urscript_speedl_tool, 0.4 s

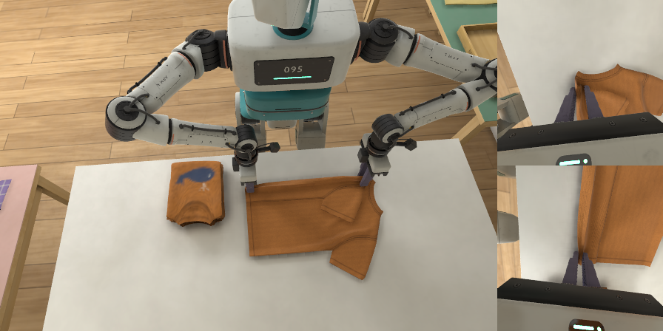R -47 980 379, 1 99 -16, 6 -16 -99, 10. L 332 981 400, 0 99 -16, 5 -16 -99, 22. Base. Camera 1006, -5 90 42, 100 5 0

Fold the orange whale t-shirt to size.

speedl(in_tool([0.000, 0.002, -0.046, 0.04, 0.00, 0.00]), a=5) # right
rq_move(199) # right
speedl(in_tool([0.000, 0.002, -0.056, 0.06, 0.00, 0.00]), a=5) # left
rq_move(197) # left
set_base([0.000, 0.000, 0.000])
